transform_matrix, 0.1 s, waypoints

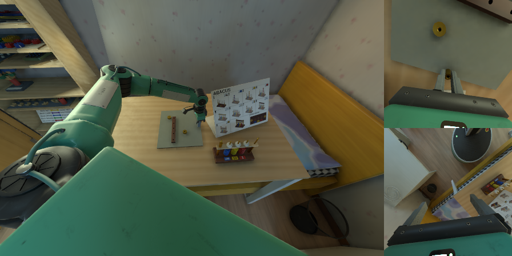R 375 -418 463, 0 0 -100, 0 100 0, 110. L 621 242 32, 0 1 -100, 78 63 0, 15. Base. Head 27 51. Camera 122 34 656, 56 29 -78, 45 -89 0
right matrix: -1.000 -0.001 -0.002 0.375 -0.001 1.000 0.002 -0.418 0.002 0.002 -1.000 0.463; gripper: 0.110
left matrix: -0.629 0.777 -0.003 0.621 0.777 0.629 0.005 0.242 0.006 0.001 -1.000 0.032; gripper: 0.015
base: 0.000 0.000 0.000
head: 0.470 0.889

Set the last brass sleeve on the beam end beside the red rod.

right matrix: -1.000 -0.001 -0.001 0.375 -0.001 1.000 0.001 -0.418 0.001 0.001 -1.000 0.463
left matrix: -0.629 0.777 -0.002 0.621 0.777 0.629 0.004 0.242 0.005 0.001 -1.000 0.036; gripper: 0.000
head: 0.467 0.888
